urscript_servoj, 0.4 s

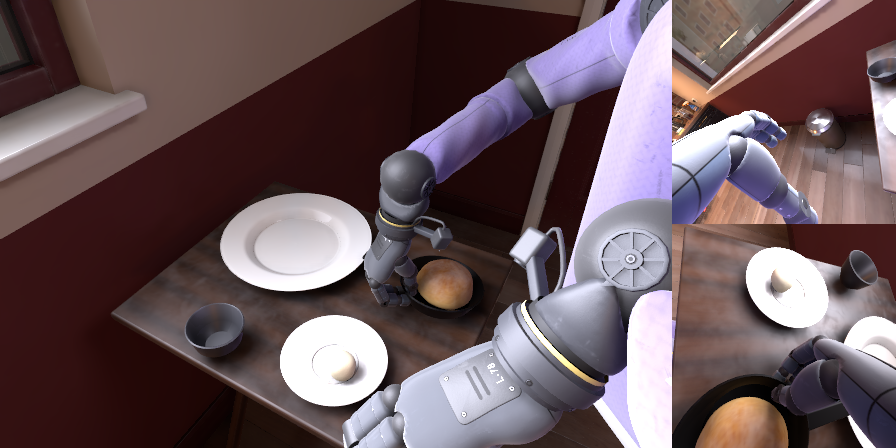R joints -7 55 -15 119 44 -82 32, 290 -359 811, -52 0 -85, 85 0 -52, 0, tips 17 35 105, 26 49 106, 7 49 106. L joints 58 4 -67 114 19 -115 74, 413 -26 1010, 0 0 -100, -100 0 0, 83, tips 17 11 104, 26 -92 107, 7 -92 107. Torso joints 386. Camera 516 132 1364, -18 -76 -62, -97 24 -2
servoj([-0.1149, 0.9618, -0.2536, 2.0807, 0.7658, -1.4289, 0.5619]) # right
rq_move(255) # right
set_thumb([0.017, 0.035, 0.105]) # right
set_index([0.026, 0.049, 0.106]) # right
set_middle([0.007, 0.049, 0.106]) # right
servoj([1.0045, 0.0755, -1.1731, 1.9894, 0.3230, -2.0135, 1.2982]) # left
rq_move(0) # left
set_thumb([0.017, 0.011, 0.104]) # left
set_index([0.026, -0.092, 0.107]) # left
set_middle([0.007, -0.092, 0.107]) # left
set_torso([0.386])

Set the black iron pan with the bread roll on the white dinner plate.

servoj([0.1115, 0.9686, -0.2522, 1.9767, 0.9802, -1.7180, 0.5846]) # right
set_thumb([0.020, 0.060, 0.093]) # right
set_index([0.026, 0.032, 0.097]) # right
set_middle([0.007, 0.040, 0.101]) # right
servoj([1.0041, 0.0758, -1.1735, 1.9910, 0.3226, -2.0143, 1.2988]) # left
